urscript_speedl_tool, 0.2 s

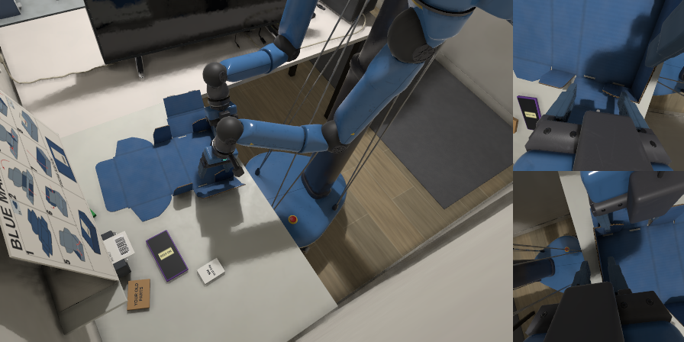R 2 968 701, 19 88 -43, -91 0 -41, 35. L -29 990 593, -18 98 1, 89 16 42, 78. Base. Camera 1877, 9 85 52, 99 -11 0

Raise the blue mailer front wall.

speedl(in_tool([0.005, -0.018, 0.001, 0.00, 0.00, 0.00]), a=5) # right
rq_move(161) # right
speedl(in_tool([0.000, 0.000, 0.000, 0.00, 0.00, 0.00]), a=5) # left
rq_move(41) # left
set_base([0.000, 0.000, 0.00])
